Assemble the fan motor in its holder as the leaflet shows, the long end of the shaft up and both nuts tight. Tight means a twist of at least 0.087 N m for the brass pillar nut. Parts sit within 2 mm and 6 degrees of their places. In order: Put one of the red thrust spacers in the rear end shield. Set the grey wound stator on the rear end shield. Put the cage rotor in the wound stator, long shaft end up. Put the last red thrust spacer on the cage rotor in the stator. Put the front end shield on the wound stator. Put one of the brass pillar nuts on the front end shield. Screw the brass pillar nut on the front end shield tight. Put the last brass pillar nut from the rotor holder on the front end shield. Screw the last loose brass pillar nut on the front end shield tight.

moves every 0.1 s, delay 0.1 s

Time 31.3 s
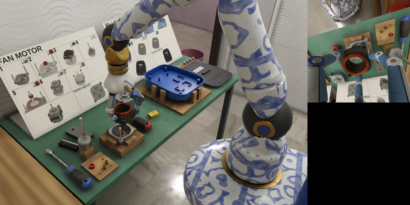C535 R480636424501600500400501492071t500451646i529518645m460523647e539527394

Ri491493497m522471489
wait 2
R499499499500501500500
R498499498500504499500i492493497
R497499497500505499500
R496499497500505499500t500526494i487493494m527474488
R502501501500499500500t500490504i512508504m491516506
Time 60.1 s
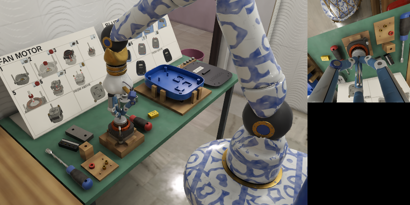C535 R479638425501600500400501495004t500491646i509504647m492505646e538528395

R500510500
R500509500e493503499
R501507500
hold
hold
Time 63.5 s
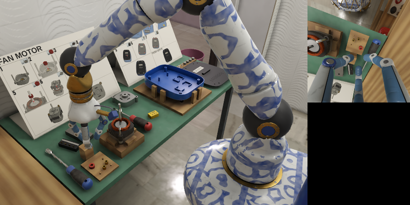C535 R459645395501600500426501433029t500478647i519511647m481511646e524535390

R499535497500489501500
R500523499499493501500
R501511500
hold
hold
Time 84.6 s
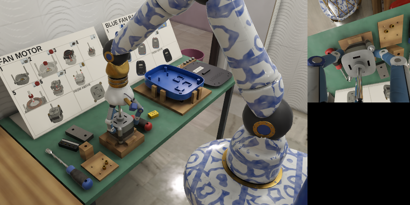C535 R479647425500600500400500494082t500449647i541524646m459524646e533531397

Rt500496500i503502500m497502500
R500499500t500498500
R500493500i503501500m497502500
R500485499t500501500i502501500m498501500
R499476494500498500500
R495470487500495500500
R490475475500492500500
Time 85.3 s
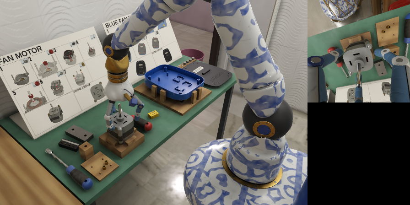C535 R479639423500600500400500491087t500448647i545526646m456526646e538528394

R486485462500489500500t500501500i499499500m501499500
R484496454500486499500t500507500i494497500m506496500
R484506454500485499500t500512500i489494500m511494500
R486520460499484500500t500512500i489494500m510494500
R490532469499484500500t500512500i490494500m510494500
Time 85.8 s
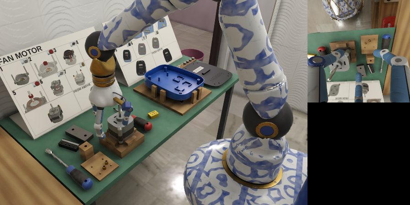C535 R471636401501600501405501468071t500457647i538522646m462522646e535528388

R493540479499486500500t500512500i490494500m510494500
R496543487499488501500t500512500i490494500m510494500
R498536494500491501500t500512500i490494500m510494500
R500526498500494501500t500512500i490494500m510494500
R500514500t500511500i490494500m510494500
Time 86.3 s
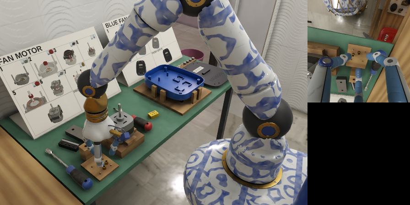C535 R468657393501600500415501447037t500475647i523513647m477513647e523536389

R500505501t500505500i496498500m504498500
R500500501500500500500t500504500i495497500m505497500
Rt500503499i497498499m503498499
Rt500501500i499499500m501499500
Rt500502499i497498499m503499499
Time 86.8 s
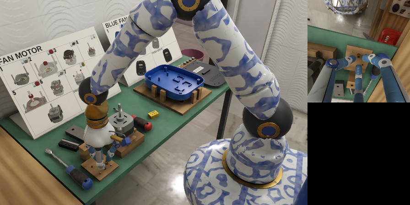C535 R468659393501600500416501446018t500485646i515508646m485508646e522536389

Rt500507497i491495496m509495496
Rt500499500i499500500m500501500
Rt500498501i501501501m499501501
hold
Rm499500501
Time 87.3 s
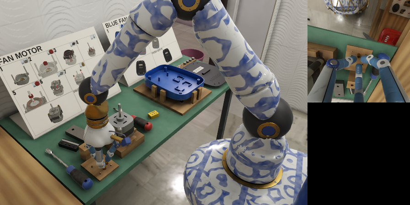C535 R468659393501600500416501446015t500485646i513508646m487508646e522536389

hold
R501503499
R501506499
R501508499
R501509500
R500509500
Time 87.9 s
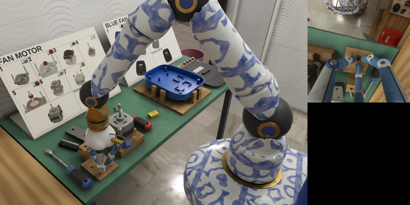C535 R469663392501600500416501446015t500485646i513508646m487508646e521538389

R500508500t500501500i499500500m501500500
R500506500t500505500i496498500m504498500
hold
R500501500t500505500i496497500m504497500
Rt500505500i496497500m504497500
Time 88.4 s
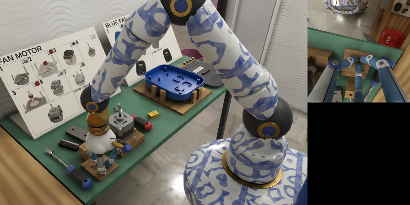C535 R468665392501600500416501446009t500489647i511506647m489506647e519539390

Rt500503499i496498498m504498498
Rt500505497i492496495m508495495
R500500500t500506496i492495494m509495494
R500493500m508496495
R500484500500499500500i493496496e509492495
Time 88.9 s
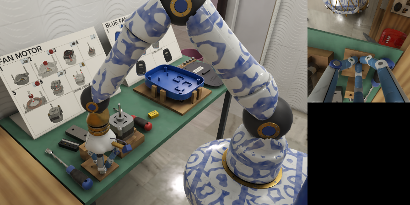C535 R468664392501600500416501446006t500490646i509506646m490505646e520539390

R501471502500494500500
R503459505500487500500
R507455513500483500500
R511456521500479500500
R515464530500478499500
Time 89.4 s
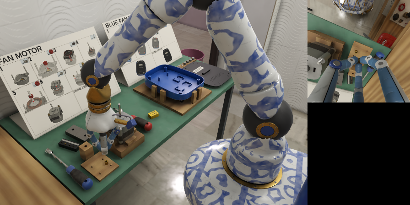C535 R471643398500600500432500426006t500490646i509506646m490506646e534529390

R519475537500480499500
R518487534500485499500
R514495526500491500500
R508499515501496500500
hold
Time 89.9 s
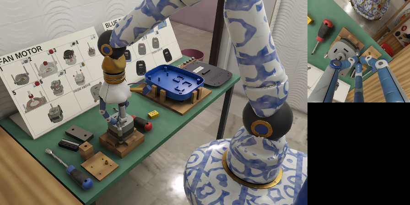C535 R479636413500600500452500412006t500490646i509506646m490506646e543526394

hold
hold
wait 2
R500501500
R500503500
R500504500499499500500
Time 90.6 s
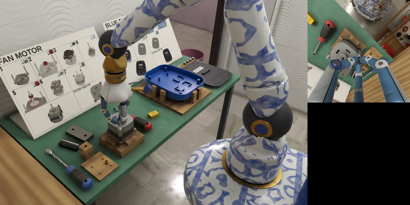C535 R479637413501600500452501412006t500490646i509506646m490506646e542526394

R500504500
R500504500
R500504500
R500504500
R500504500
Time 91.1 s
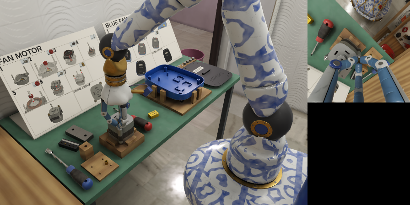C535 R479639413501600499453500412006t500490646i509506646m490506646e541527395

R500500500
hold
hold
hold
hold
Ri494495496
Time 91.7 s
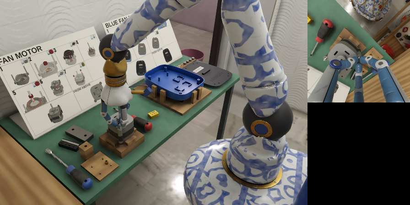C535 R479639413501600499453500412006t500490646i509506646m490506646e541527395

hold
R501498500
R501495500
R500494500
R500494500
R500496500
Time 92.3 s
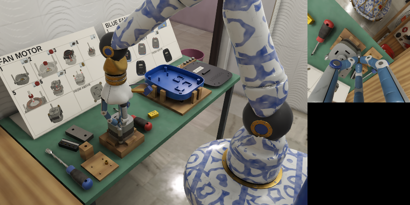C535 R479637413500600500453500412006t500490646i510506646m490506646e542526394

hold
hold
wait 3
R500501500
R500503500500501499500
R500505501
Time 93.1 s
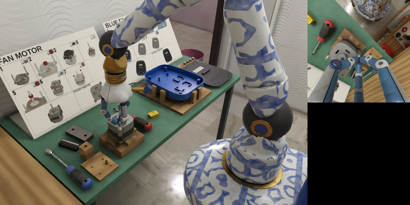C535 R480637413501600499452500412006t500490646i510506646m490506646e542526395

R500505501
R501505500
R500505500
R500505500
R500505500
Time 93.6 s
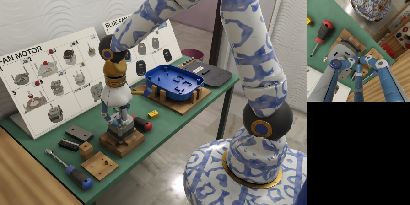C535 R480640413501600499452500412006t500490646i510506646m491506646e540527395

R500504500
R500499500
hold
hold
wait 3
R500500499507512502500t500507496i491495495m509496495
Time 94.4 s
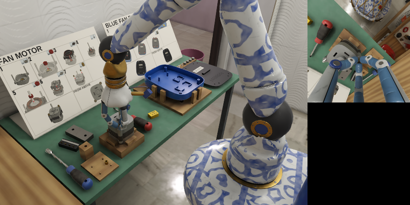C535 R480640413501600500452500412006t500490646i510506646m491506646e540527395

R500500497514527504500t500509495i488493494m512495494
R501500496515540506500t500509495i487493493m512493493
R500501497513549508500
R500500498507554510500i488495494
R500500500502555512500
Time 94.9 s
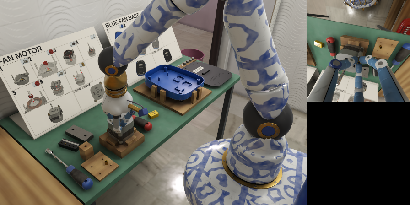C535 R480641413499598522404506472005t500490646i509505645m491506646e540526384

R500500500499556513500t500510494i489495494
R500500500499555513500
R500500500499555513500
R500500500499555513500
R500500501499555513500
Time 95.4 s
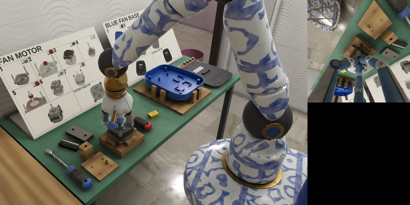C535 R480641412499598522430483570005t500491645i509506646m491506646e539526380

R500500501499555513500
R500500501499556513500
R500500501499556513500
R500500501499555513500t500509496i487494493m512492492
R500500501499551512500t500507497i490496495m509494495
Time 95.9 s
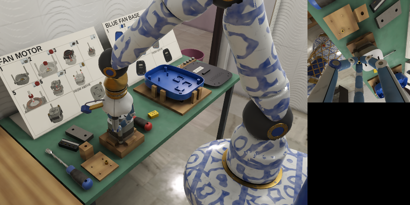C535 R480641412498598522531480593005t500490645i510505646m492506646e538526375

R500499501500532507500t500502499i496499498m503498498
R500499501501507502500t500500499i500501500m499501501
R500498501501479495500t500499499i501501499m499501500
R501496500501457490500t500499500i502501500m499501500
R501496501501448488500t500498500i502501500m498501500
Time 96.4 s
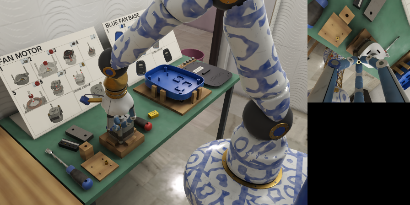C535 R480640412498597523526479594010t500487646i511506646m490507646e538526375

R500497500501446487500t500498499i503502500m497502499
R499499500501446487500t500498499
R500500500501447487500i502501500m498502500
R501500500501448488500t500498501m498501501
R500500500501447488500t500498501m498500501
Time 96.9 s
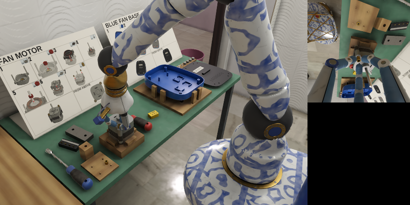C535 R480639413499597523429483569016t500485645i514508646m487509646e540525380

R500500500501447487500t500498501i501501500
R500500500501446487500
R499500500501447488500t500499501
R500500499501447488500m499500500
R500500500501447487500
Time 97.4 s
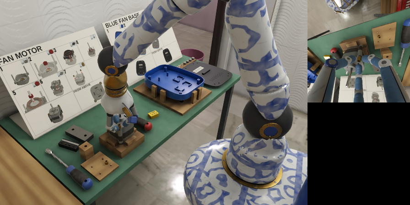C535 R480639412499597523404505474019t500482647i515509646m485509646e541525384

R500500500501447487500i500500501
R500500500501447488500
R500500500501447488500
R500500499501447487500
R500502500501447487500
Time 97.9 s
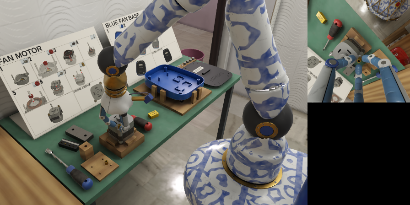C535 R480639412499597523475522406020t500482647i515509647m485509646e541525388

R500503500501447488500
R501503500501450489500t500503500i497498500m502499500
R500502500501469493500t500505500i495497500m504498500
R500502500t500505500
R500501500500499500500t500505500i495497499m504498500
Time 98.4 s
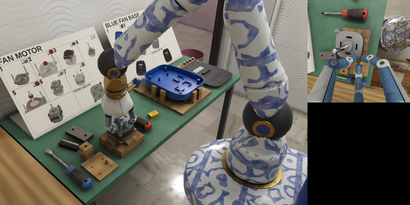C535 R480641412499597523543522412012t500487647i511507647m487507647e541526391

Rt500505500i495497500m504498500
Rt500500499i495497499m504498500
Ri499499499m504497500
R500500500500504501500t500506498i495497497m504498498
R500499500499523505500t500511496i490494494m508495495
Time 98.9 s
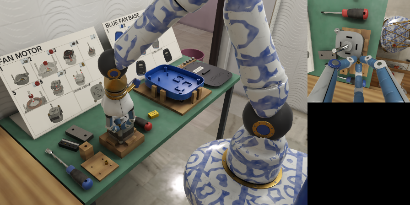C535 R480641412499597523541522411008t500487647i510505647m490505647e541526391

R500499500498544510500t500513495i486492492m511494492
R500499500499553512500t500510495i488493493m510494493
R500499500499554513500t500511494i487492492m511493493
R500499500499554513500t500512494i486492491m512492492
R500499500499555513500i485491491
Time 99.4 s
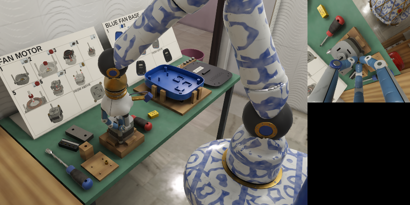C535 R480641412499597522448518417005t500489647i509505647m491506646e540526387

R500499500499555513500m513492492
R500499500499554513500i486491491
R500499500499555513500
R501499500499555513500
R501500500499554513500
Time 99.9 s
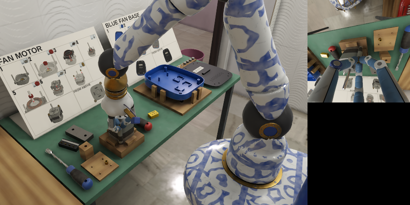C535 R480641412498597523400497505005t500490647i509505647m491506647e540525383

R501500500499554513500m513490491
R500499500499554513500
R500499500499555513500
R501500500499555513500
R501500500499554513500i485492491e497501488
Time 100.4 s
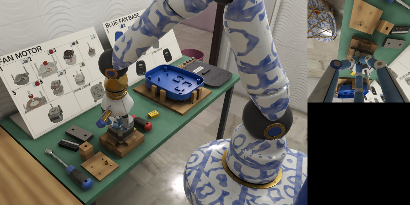C535 R480641412498597523457478588005t500490646i509505647m491506647e539526378

R501500500499554513500
R500500500499554513500
R500500501499555513500
R501500500499555512500t500510495i483492490m512489491
R501500500499554512500
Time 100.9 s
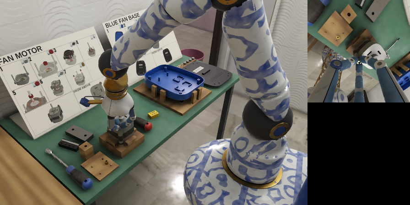C535 R480641412499597523559482579005t500490646i510505648m492506646e537527372

R500500500499550512500t500508496i487494492m509492494
R500499500500531507500t500503499i495498498m503498499
R500498500501507502500t500499500i501500500m499501500
R500497500501478495500i501501500
R501496500501455489500t500499499i502501499m498501499
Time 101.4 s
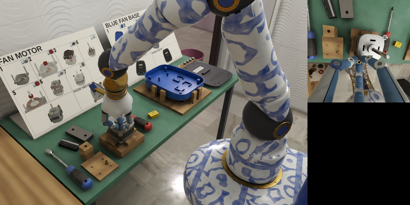C535 R480640412499597523583488555009t500488647i511506648m490507646e536527370

R500496501501446487500t500498499m498501500
R500497500501445487500t500495499i505503499m495503500
R500499500501445487500t500494500m495502501
R500500500501444487500t500496500i503502500m497501501
R500500500501445487500
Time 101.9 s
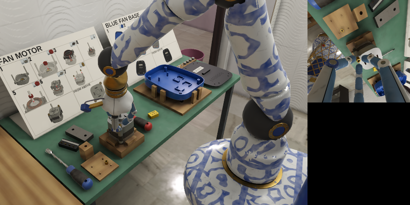C535 R480639412499597523489477597020t500482647i516509647m485509646e539526376

R500499500501445487500
R500499500501445487500
R500500501501444487500
R500500500500445487500
R500500500501445487500
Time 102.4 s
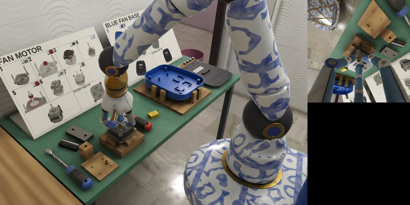C535 R480639412498597523407490535020t500482646i516509647m485509647e540525381

R500500500501444487500
R500500500501445487500
R500500500501445487500
R500500500501445487500
R500500500501445487500
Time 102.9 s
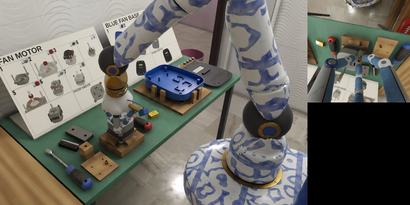C535 R480639412498597522425514436020t500482646i516509647m485509647e541525385

R500500500501445487500
R500500500502445487500
R500500500501445487500
R500500500501445487500
R500501500501444488500
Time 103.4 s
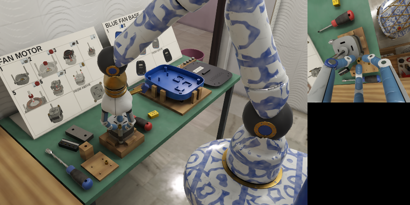C535 R480639412499597523523522405020t500482646i516509647m485509647e542525390

R500503499501444488500
R500503500501448488500t500502501i497498500m503498500
R500503500501468492500t500504501i495497500m505497500
Rt500505500i495497500
R501500500500499500500t500506499i495497499m505497499
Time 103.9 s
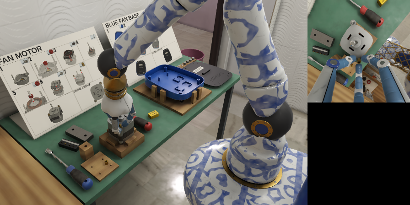C535 R480641412499597523582514445012t500485647i512507647m489507647e541526393

Rt500506499i494497499m505497499
R500500500t500501500i499500500m505497500
Rt500502499i496498498m503498498
R500500500500504501500t500506496i491495494m508495495
R500500501499524506500t500510495i486492492m511493492
R500500501499545511500t500510495i487493492
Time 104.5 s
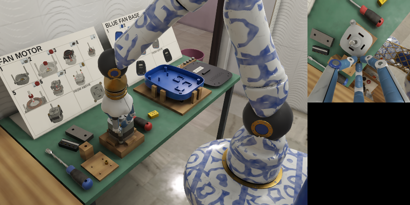C535 R480641412499597523578515439006t500488646i510505647m492505647e541526392

R500500501499553512500m511493492
R500500501498555513500t500511495i487492492m512492492
R500500501499556513500
R500499501499556513500
R500500501499555513500m513492492
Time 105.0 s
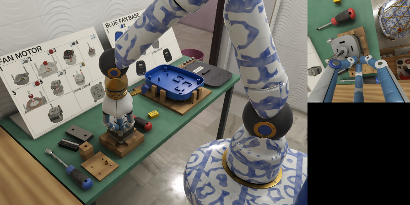C535 R480641412498597522484522404005t500489646i509505646m492505646e541526388

R500500500499555513500
R500500500499556513500e497500488
R500500501498556513500
R500500501499555513500
R500500500499556513500
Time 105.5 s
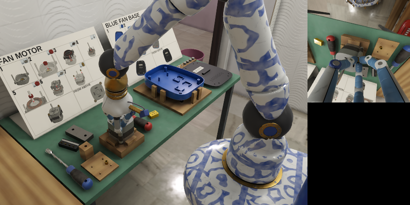C535 R480641413498597522405505469005t500489646i509505646m492505646e539525383

R500500500499556513500
R500500500499555513500
R500500500499555513500i488494493m513491491
R500500500499555513500
R500500500499555513500
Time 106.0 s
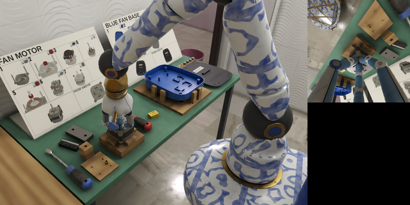C535 R480641413499597523428483568005t500489646i509505646m491506647e538526378

R500500500499556513500
R500500500499555513500
R500500500500555513500
R500500500500556513500
R500500500499555513500
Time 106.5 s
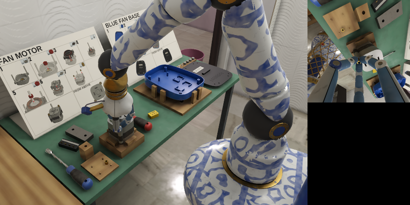C535 R480641412499597523529478593005t500490646i510505646m492506646e536527372

R500500501499555513500t500509495i486493492m512490491
R500500501500551512500t500507496i489495494m509492493
R500499500500532508500t500503498i496499498m503497498
R500498500500507502500t500499500i500501500m500501501
R500497501501478495500i501501500m499501501
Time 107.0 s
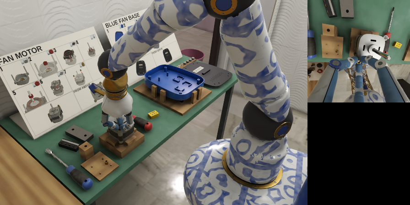C535 R480641412499597523590491543007t500489646i510505647m492506646e535528368

R500496500501455489500t500499500i502501500m498501500
R500497500501446487500t500498500m499501499
R500497501501444487500t500495500i504502500m496503499
R500498500501444487500t500495500m495502500
R500499500501445487500t500497500
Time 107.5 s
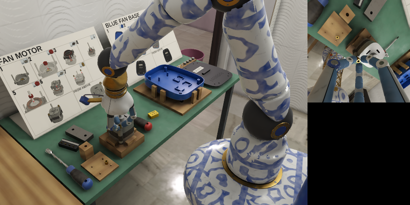C535 R480639413499597523522477595015t500484647i513507647m488508646e538526374

R500500500501445487500
R500500500501445487500
R500500500501444487500
R500500500501445487500
R500500500501445487500
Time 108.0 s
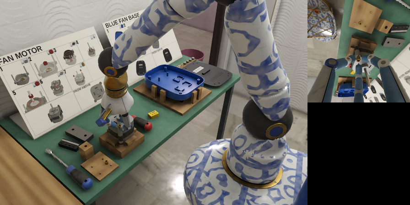C535 R480639413498597524423484562020t500482647i515508647m485509647e540525379

R500500500501445487500
R500500500501445487500
R500500500501445487500
R500500500501444487500
R500500500501444487500
